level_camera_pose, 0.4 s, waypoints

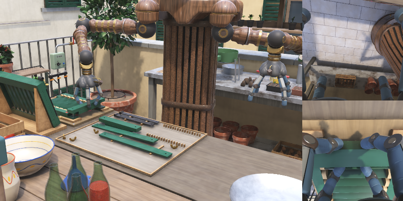R -373 643 1924, 1 100 -1, -99 1 -16, 60, tips 0 -39 178, 37 -2 178, -3 41 178, -41 3 177. L 591 484 1584, 0 100 0, -95 0 -31, 195, tips 0 110 179, 110 0 179, 0 -110 179, -110 0 179. Base. Camera 728, 0 31 95, 100 -1 0
R407661731501600499401501484060t500500500i500500500m500500500r500500500 L648621646500600500405500469195t500500500i500500500m500500500r500500500 B500500500

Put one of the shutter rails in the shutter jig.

R407661731499600501401500485045t500512495i485513494m514484493r515486494
